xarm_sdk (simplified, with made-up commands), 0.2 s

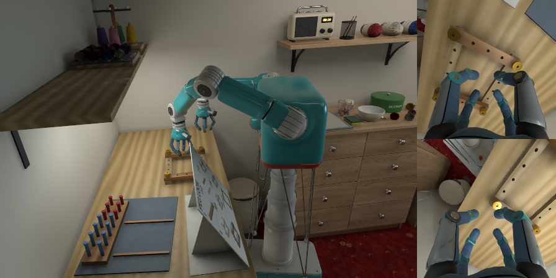R 401 -182 160, -2 1 -100, 100 2 -2, 40, tips 0 -27 123, 27 0 123, 0 26 123, -27 0 123. L 491 43 140, 0 0 -100, 11 99 0, 39, tips 0 26 123, 27 0 123, 0 -26 123, -27 0 124. Base. Camera 212 1231 792, 11 -89 -44, -99 -10 -5
right.set_servo_cartesian([401.1, -181.6, 159.8, -178.8, -0.4, 91.3])
right.set_gripper_position(269)
right.move_thumb(0.0, -26.9, 123.3)
right.move_index(26.5, 0.0, 123.3)
right.move_middle(0.0, 26.5, 123.3)
right.move_ring(-26.5, 0.0, 123.3)
left.set_servo_cartesian([490.7, 42.6, 139.8, 179.9, 0.0, 173.5])
left.set_gripper_position(264)
left.move_thumb(0.0, 26.3, 122.6)
left.move_index(26.6, 0.0, 123.0)
left.move_middle(0.0, -26.3, 122.7)
left.move_ring(-27.1, 0.0, 123.6)
base.move(0.0, 0.0, 0.0)

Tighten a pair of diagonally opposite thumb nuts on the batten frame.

right.set_servo_cartesian([409.5, -170.7, 123.7, -179.4, -0.7, 110.3])
right.set_gripper_position(272)
right.move_thumb(0.0, -26.8, 123.3)
right.move_index(27.0, 0.0, 123.5)
right.move_middle(0.0, 27.0, 123.5)
right.move_ring(-27.0, 0.0, 123.5)
left.set_servo_cartesian([519.7, 66.6, 112.4, 179.9, 0.2, 187.4])
left.set_gripper_position(262)
left.move_thumb(0.0, 25.6, 122.1)
left.move_index(26.6, 0.0, 122.4)
left.move_middle(0.0, -25.7, 122.9)
left.move_ring(-27.0, 0.0, 123.6)
